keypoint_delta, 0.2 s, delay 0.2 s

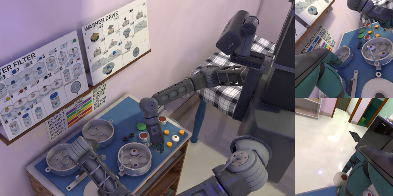R 144 1272 1009, 14 99 2, 23 -2 -97, 20, tips 15 22 124, 15 70 125, 7 44 67, -10 42 59. L -150 1145 833, 0 100 0, -8 0 -100, 96, tips 15 12 123, 21 -106 124, 4 -106 125, -13 -107 122. Base. Camera 1390, 5 68 73, 100 -7 0

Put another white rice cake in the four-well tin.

R429523487499500489498500520t500504499i500496500m500500500r500500500 L500500500 B500500500
